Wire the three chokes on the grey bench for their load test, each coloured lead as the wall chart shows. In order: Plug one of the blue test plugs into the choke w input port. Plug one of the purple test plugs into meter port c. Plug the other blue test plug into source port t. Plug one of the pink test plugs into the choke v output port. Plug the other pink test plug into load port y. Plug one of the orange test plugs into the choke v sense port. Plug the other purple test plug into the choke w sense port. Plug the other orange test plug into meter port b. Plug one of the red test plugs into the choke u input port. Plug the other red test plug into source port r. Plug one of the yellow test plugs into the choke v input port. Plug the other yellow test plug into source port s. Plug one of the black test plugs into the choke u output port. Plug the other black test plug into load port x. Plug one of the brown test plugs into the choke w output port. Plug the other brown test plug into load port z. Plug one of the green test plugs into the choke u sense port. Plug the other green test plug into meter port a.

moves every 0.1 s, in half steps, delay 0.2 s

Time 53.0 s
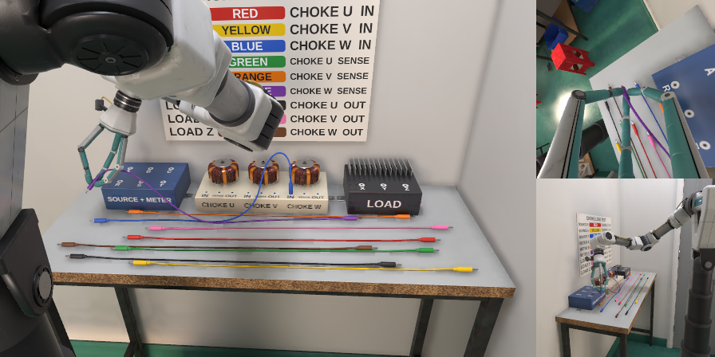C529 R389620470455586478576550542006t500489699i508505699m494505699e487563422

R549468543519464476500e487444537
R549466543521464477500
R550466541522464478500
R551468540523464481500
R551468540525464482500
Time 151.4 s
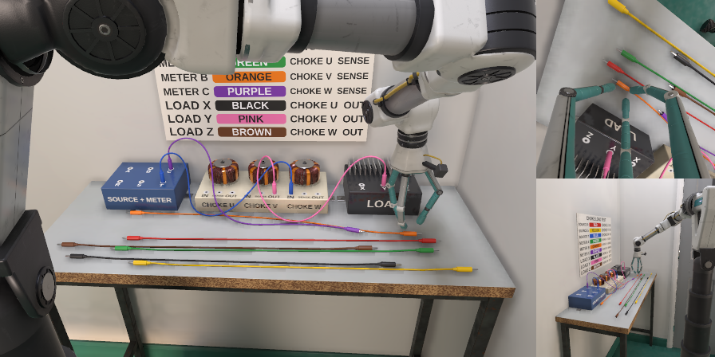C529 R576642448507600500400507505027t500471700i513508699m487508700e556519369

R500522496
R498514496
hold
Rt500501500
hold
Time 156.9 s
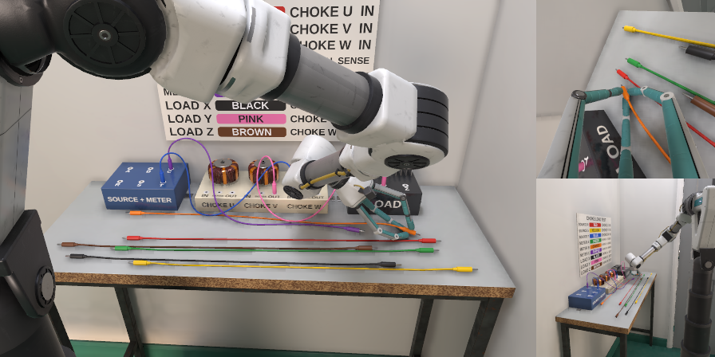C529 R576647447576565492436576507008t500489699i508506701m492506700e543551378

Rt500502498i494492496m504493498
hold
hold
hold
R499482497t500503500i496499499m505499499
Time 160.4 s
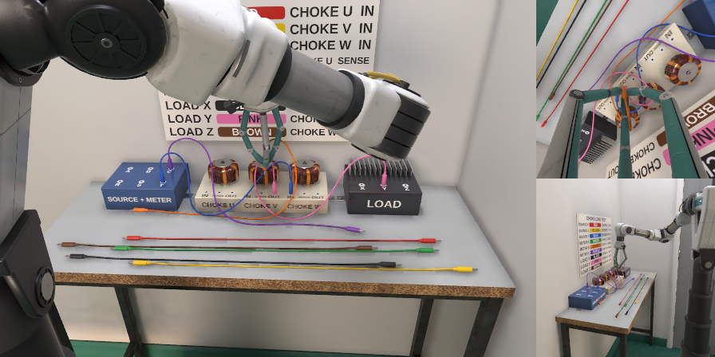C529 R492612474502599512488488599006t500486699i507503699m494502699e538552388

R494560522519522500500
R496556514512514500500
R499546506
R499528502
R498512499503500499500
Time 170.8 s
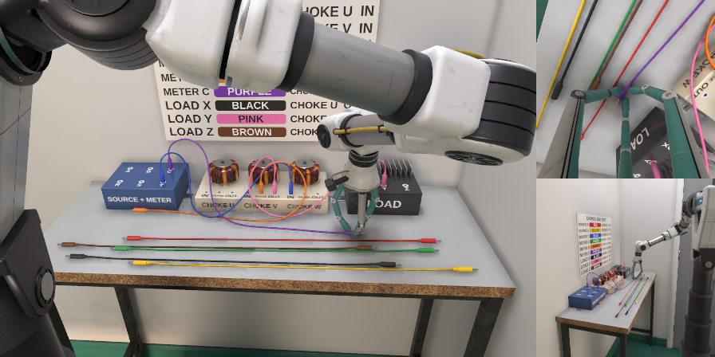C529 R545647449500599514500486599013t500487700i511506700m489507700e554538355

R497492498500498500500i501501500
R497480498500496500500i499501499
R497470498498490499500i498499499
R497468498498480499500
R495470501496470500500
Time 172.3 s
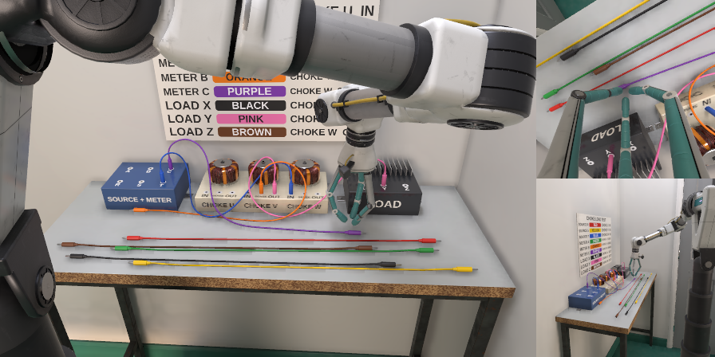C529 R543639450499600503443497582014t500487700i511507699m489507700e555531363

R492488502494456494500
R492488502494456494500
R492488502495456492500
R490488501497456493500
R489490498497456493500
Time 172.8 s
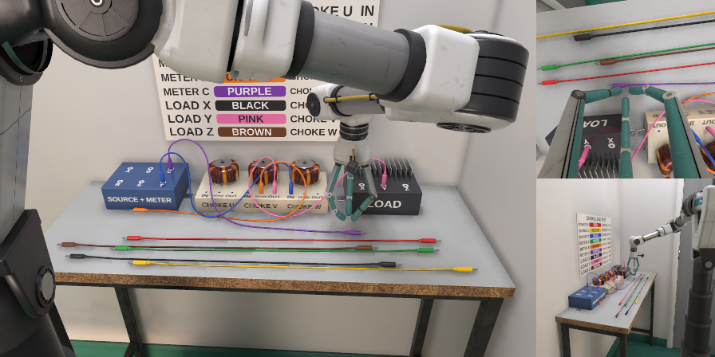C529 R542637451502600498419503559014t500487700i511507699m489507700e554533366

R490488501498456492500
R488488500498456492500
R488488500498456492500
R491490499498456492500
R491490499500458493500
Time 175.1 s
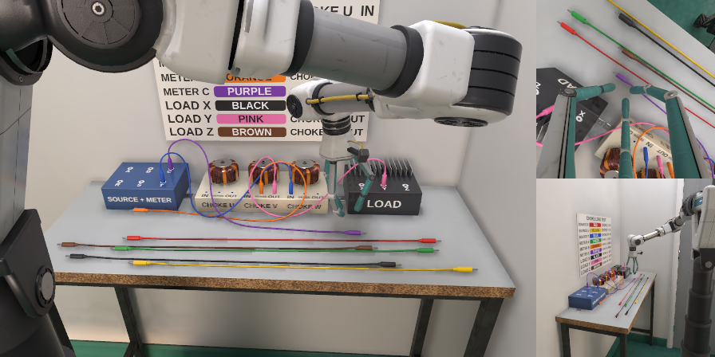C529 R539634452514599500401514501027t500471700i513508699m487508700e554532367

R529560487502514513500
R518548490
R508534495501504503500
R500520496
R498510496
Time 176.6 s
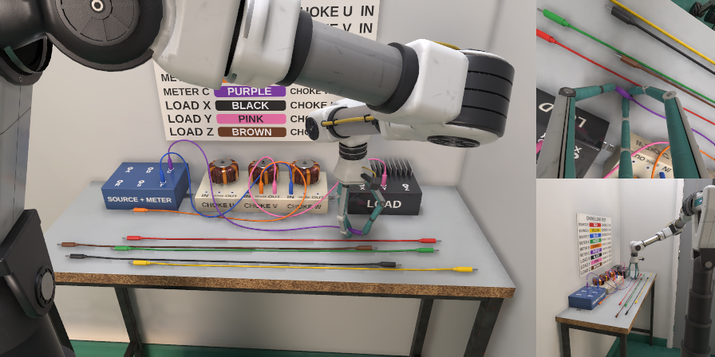C529 R545648449506600499401506510023t500471700i511507700m490506700e552538366

Ri498498500m502499499
Rt500502499i497497499m502498498
Rt500502498i496496499m503498498
Ri496497499
Ri496498498
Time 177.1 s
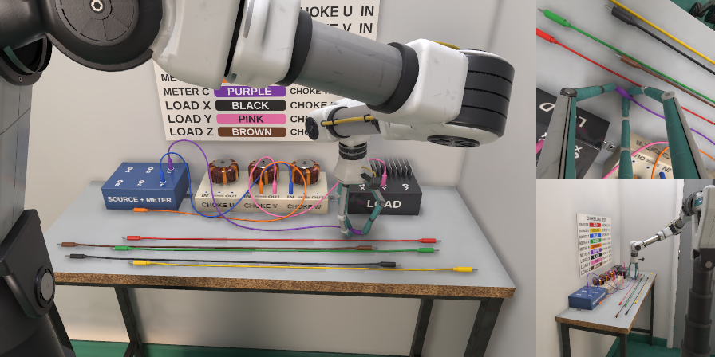C529 R545648449506600499401506510022t500471700i510505700m490506699e552538366

Ri496499498m502499500
Rt500501500i496501498m502499501
Rt500501502i497502499m503500502
hold
hold
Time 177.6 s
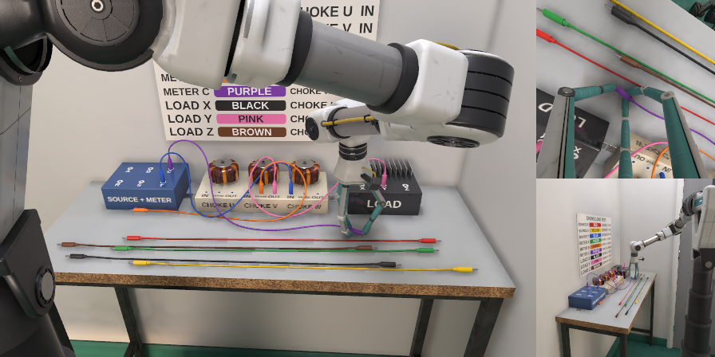C529 R545648449506600499401506510020t500471698i508505699m490505699e552538366

R496500495499500495500
R493500496498500485500t500500499i503500501m500500497
R490498497498500476500t500499498i504499502m497501497
R489498498499500471500t500499497i505499502m495502497
R488496500497500470500t500499499i501499501m498501499
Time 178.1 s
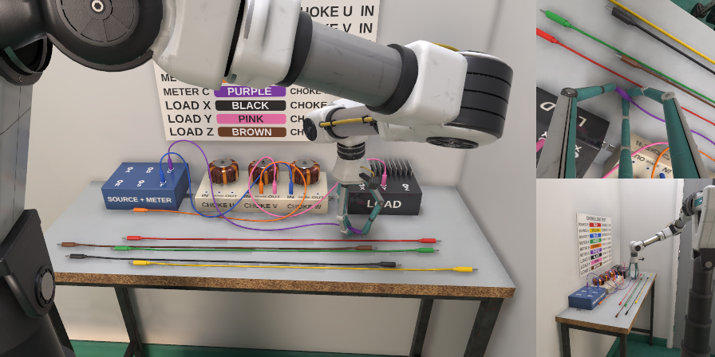C529 R544648449511599498401511510021t500471700i509506699m491505700e551540367

R491496499497500470500t500500501m501499501
R491496499498500476500i497501499m503499502
Ri497502498
hold
Rm503499499
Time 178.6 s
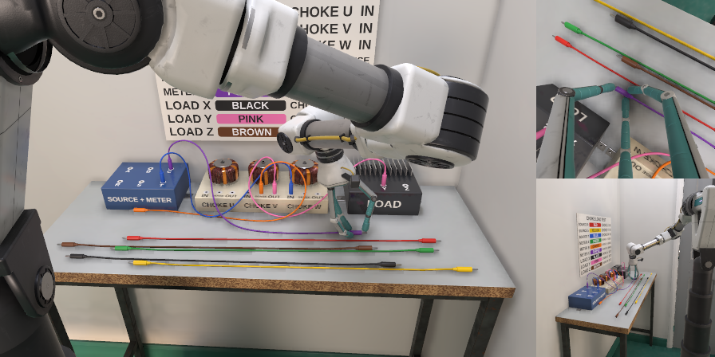C529 R544648449530595497405530509023t500471699i511505700m489506699e548547369

Ri498500500m505498498
R497498498500500496500i498500501m506497498
R497498498499500486500i498499501m507497498
R494500499497500477500i497498500
R491500499498500473500i495497499
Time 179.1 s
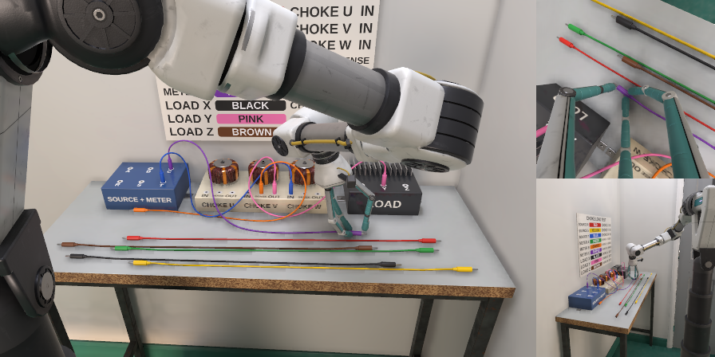C529 R544647449533594497406533509022t500471699i510506700m490505699e547548369

R491500499497500470500
R491498499498500468500
R490500497498500468500
R490498497497500470500
R491498499497500470500
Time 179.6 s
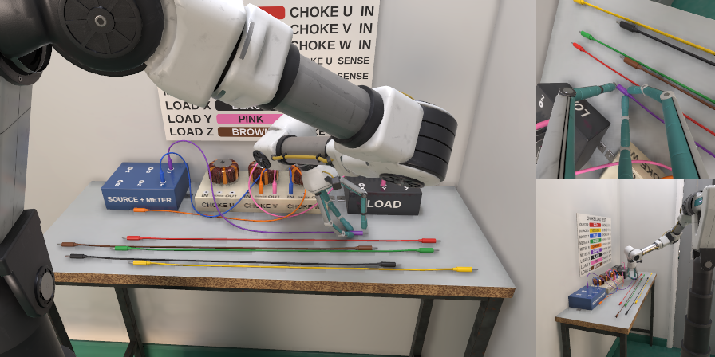C529 R544647449552585495415553508020t500471699i511504701m492503699e540558374

R491500499497500470500
R491502499500500469500
R492502498500500469500
R492500498499500474500
hold
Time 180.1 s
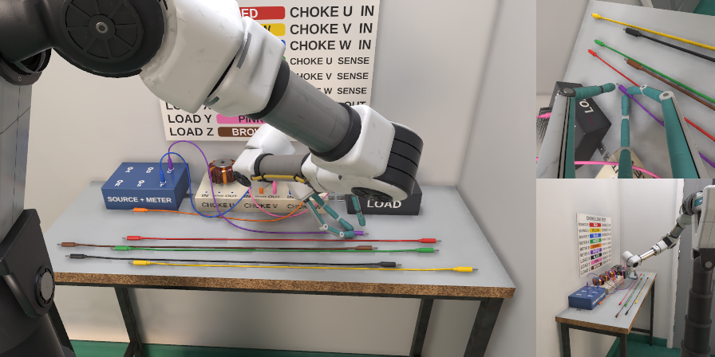C529 R544647449568573493428569507019t500471699i510504701m493503699e534564378

hold
Ri500502499m497503501
Ri501504498m494505502
Ri502506497m492507502
Ri501503499m493506502
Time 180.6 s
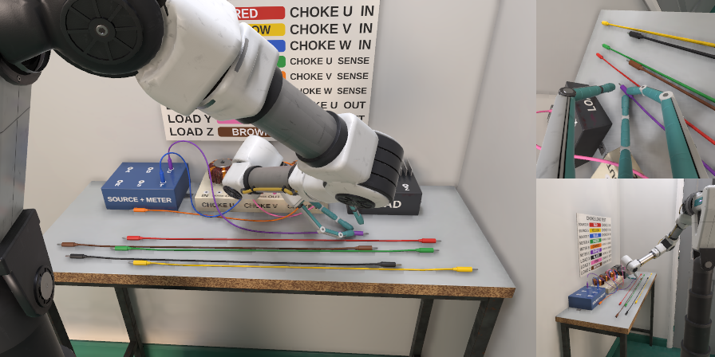C529 R543647449576564492436576507018t500471699i509504700m493503699e530568380

Ri500499501m501500500
Rm504496499
Ri499498501m507494498
Rm504497499
Rt500507500i498498500m503498499
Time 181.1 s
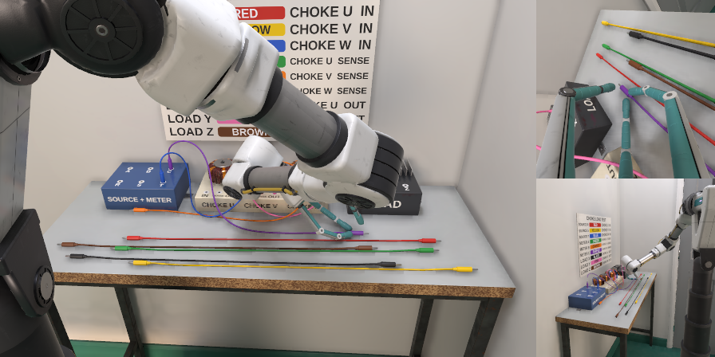C529 R543647449576565492436576507024t500471699i510507699m488508700e530568380

Rt500511501m501500500
Rt500512500
Rt500509500
hold
Rt500503500
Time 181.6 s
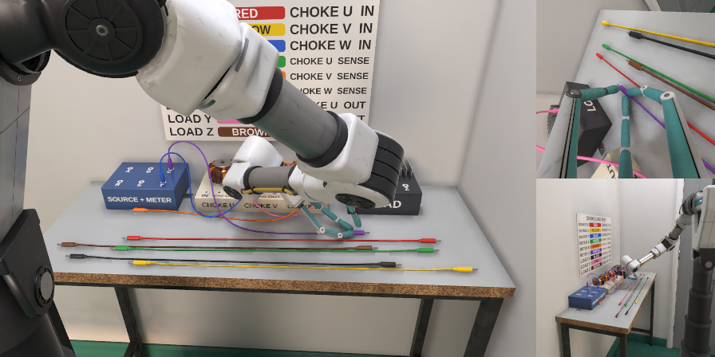C529 R543647449576565492436576507012t500481700i508505699m492505699e530568380

hold
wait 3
Rt500497500i506503500m494503500
Rt500493500i509505500m491505500
hold
hold
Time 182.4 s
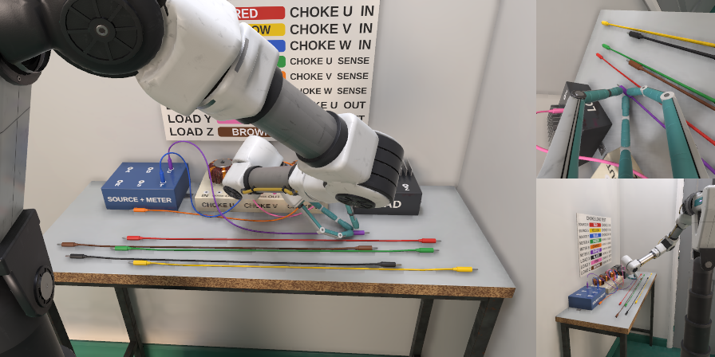C529 R543647449576565492436576507010t500486700i509505699m491505699e530568380

hold
hold
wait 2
R499496497500500504500
R502496497502500515500
R507494497502500527500
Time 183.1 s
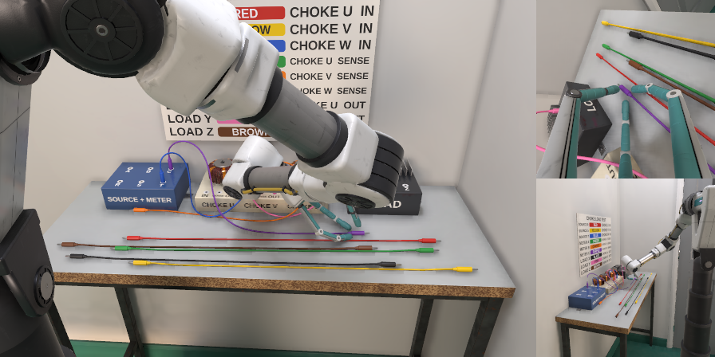C529 R543647449576565492436576507026t500480700i517510699m483510699e530568380

R509492496504500537500
R509492496503500541500
R508492498504500544500
R508492498504500544500
R511492497505500547500
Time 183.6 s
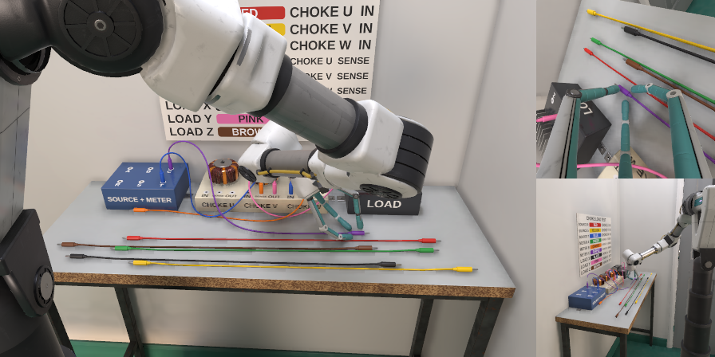C529 R544647449559580494420559508026t500480700i517509699m483509699e537561376

R511492497506500545500i501501501m500502501
R511490497504500544500
R510482499504500540500
R507464500503500534500
R502448513504500525500
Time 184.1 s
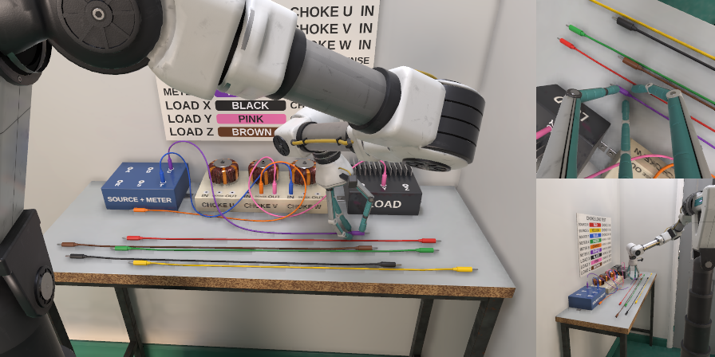C529 R545647449529596497405529510027t500480700i518510700m483510700e548547369

R492438537501500517500
R485436561
R481440579500500504500
R481450575
R487468546
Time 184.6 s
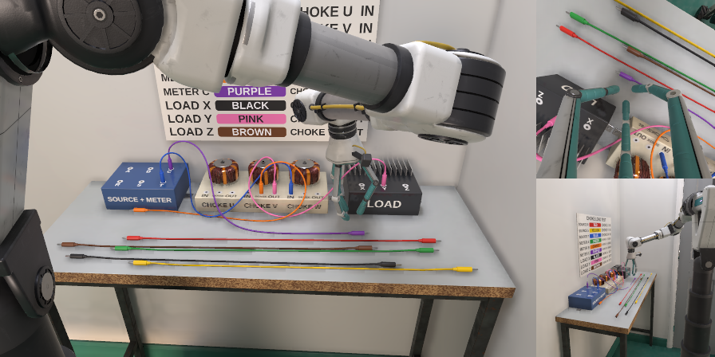C529 R543636456514599498402514510027t500480700i518510700m483511700e551538369

hold
R497494501
hold
hold
hold
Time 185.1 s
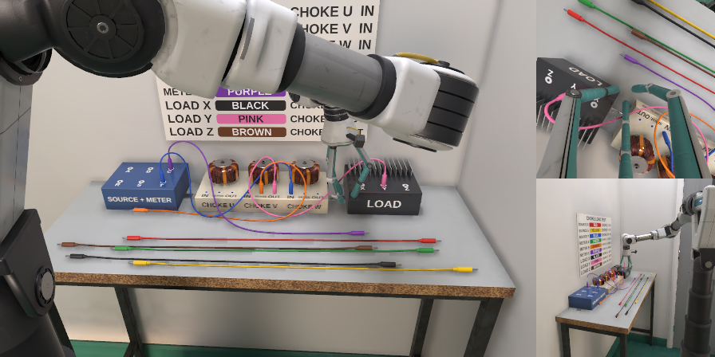C529 R542632464514599498401514510027t500480700i518510700m483511700e547544376

Rt500491500i496498500m504497500
hold
hold
hold
hold
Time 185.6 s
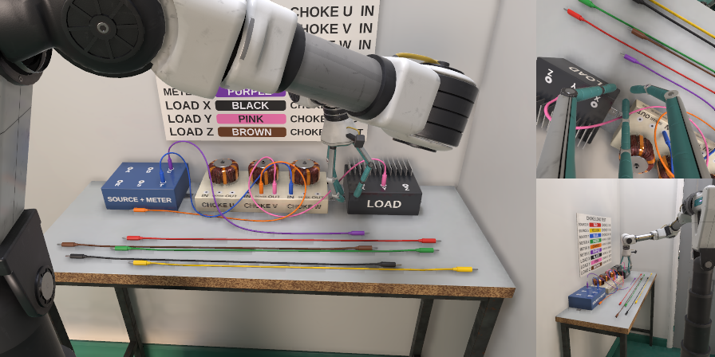C529 R542632465514599498401514510027t500471700i514508700m487508700e547544376

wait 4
R508516470501496503500
R518538443500492507500
R528556419501490510500
R528562414502490513500
R520558435501492510500
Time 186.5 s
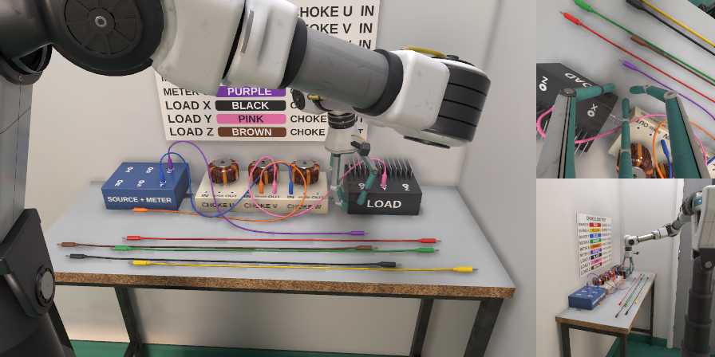C529 R543636459512599499401512507027t500471700i514508700m487508700e549541373

R509548461
R503532483501498503500
R500520493
hold
hold
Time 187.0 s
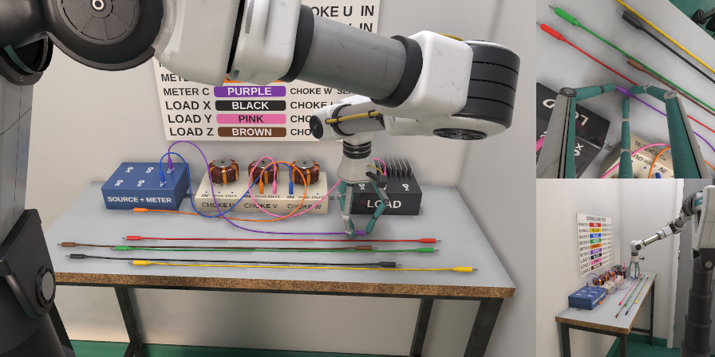C529 R547647449506600500400506503027t500471700i514508700m487508700e553535366

hold
Ri496498500m504498500
hold
hold
Rt500501500
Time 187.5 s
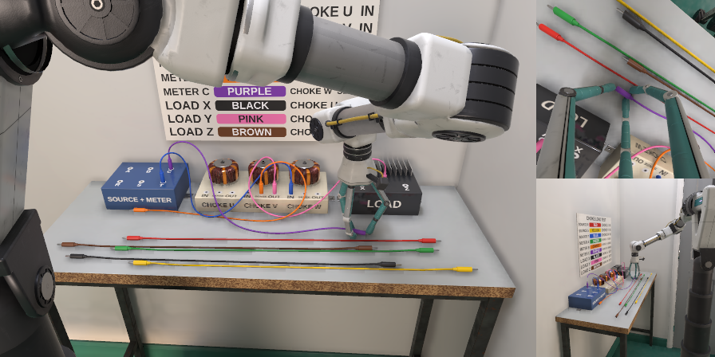C529 R547648449506600500400506503023t500471699i511506700m490506700e553536366

hold
Ri497498499
Ri496498498
Ri496497498
Ri496498498m501499499
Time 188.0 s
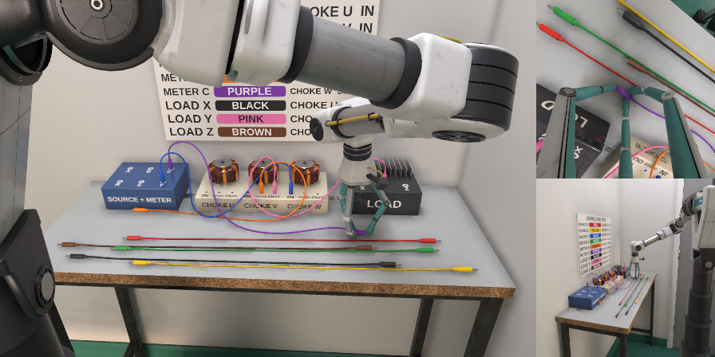C529 R547648449506600500400506503022t500471699i510506700m490506700e553536366

Rm501499498
Rm502499497
Ri499499500
Rt500502500i500499501m503499499
hold
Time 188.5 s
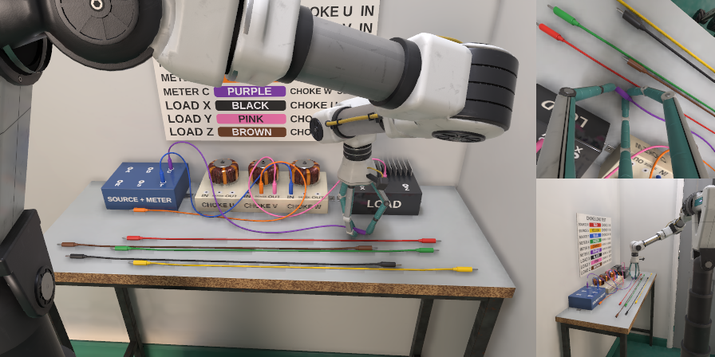C529 R547648449506600500400506503021t500471699i508505699m490505698e553536366

R495500497500500493500
R492500498499500483500t500500499i500501500m499501503
R488498497499500474500t500499500i500502499
R488498497500500472500i501503499m498501503
R488498497500500469500
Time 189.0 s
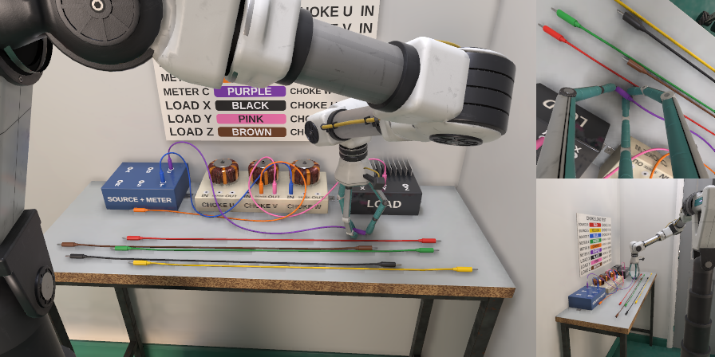C529 R547648449512599499401512503020t500471699i509505700m491505700e553537366

R489498498500500469500i500499500
R491500499500500472500t500501500m497501500
R494500499500500481500m497502499
Rm497502497
hold
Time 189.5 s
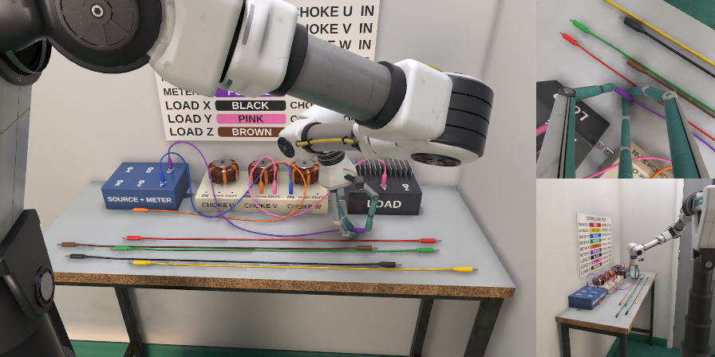C529 R546648449533595499405533502022t500471700i510506699m491505700e549545368

Rm499501498
Ri499499501m501499501
R497496498500500496500m502499502
R495496497500500488500i499500501
R492498498501500479500
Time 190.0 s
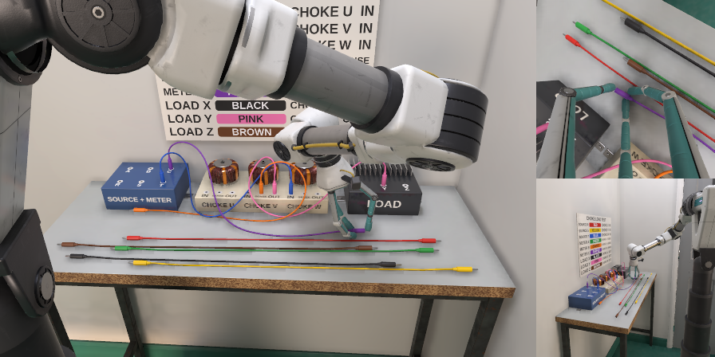C529 R546648449535594499406535502023t500471700i510505700m488507698e548547368

R492498498499500474500i499501499m504498500
R489498498501500470500m505498499
R489498498500500469500i498501498m506497499
R489498498500500469500i497501497
R489500498500500469500i496500497m504499498
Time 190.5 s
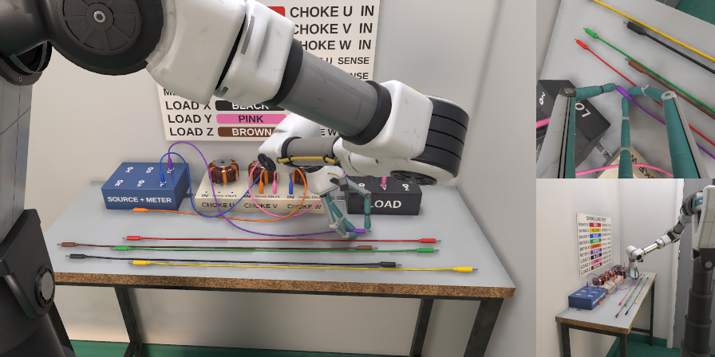C529 R546647448552586499415552502021t500471700i511506700m491505700e543554371

R492500498500500469500i495499498m503501498
R492500498500500469500i495498500m501502498
R492500498500500469500i494497502m500503499
R489500498500500469500i494496502m500503500
R492500498500500477500
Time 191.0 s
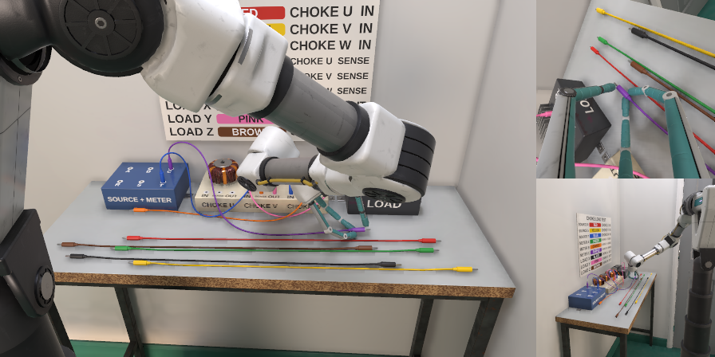C529 R546647448568573498427568502021t500471700i509506699m491505699e538562374

Ri503501499m500498501
hold
hold
hold
hold
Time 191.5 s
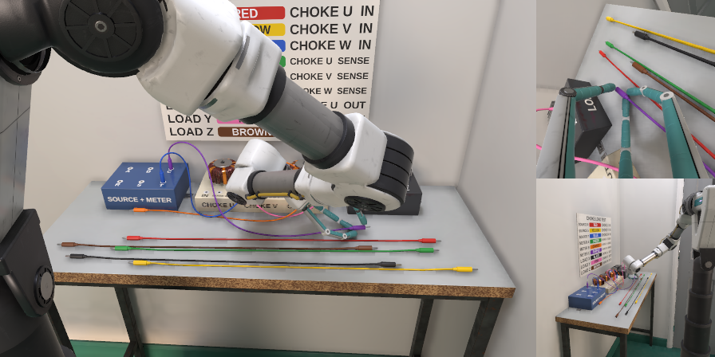C529 R545647449577564498436577502020t500471700i508505699m490506700e532567377

Rt500512500i498499500m502499500
hold
Rt500512500
Rt500506500m502499500
Ri498499500m503498499
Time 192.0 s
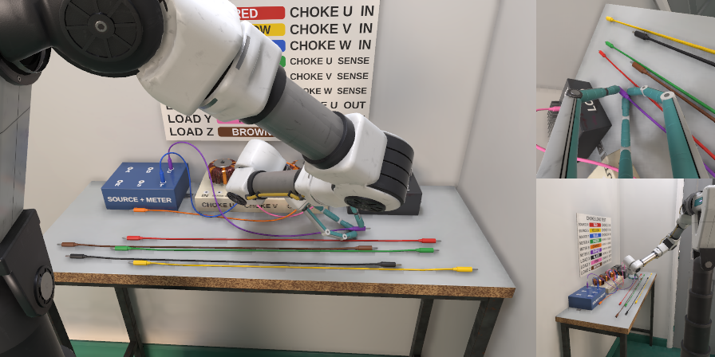C529 R545647449576564498436577502012t500482700i508505700m491505700e532567377

Rt500504500i497498500m504497499
Rt500505499i496498500m505496498
Rt500506499i495497499m506496498
Rt500506498i495497498m506495497
Rt500506497i494497496
